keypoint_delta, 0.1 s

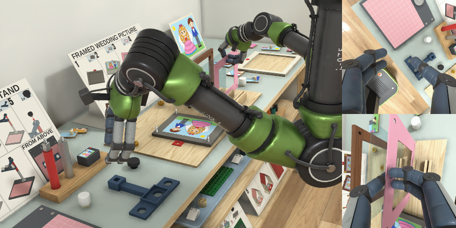R 175 515 1464, -18 82 54, 87 39 -30, 0, tips 0 -18 147, 12 -7 133, -12 -7 133. L -146 413 719, -34 94 6, -30 -17 94, 42, tips 0 30 146, 12 -29 147, -12 -29 147. Base. Camera 684, -3 44 90, 100 8 0

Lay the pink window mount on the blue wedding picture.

R496463495501502497502501498t500519493i500490493m500491495 L500500499499499505502501497t500501500i500499500m500499500 B500500500
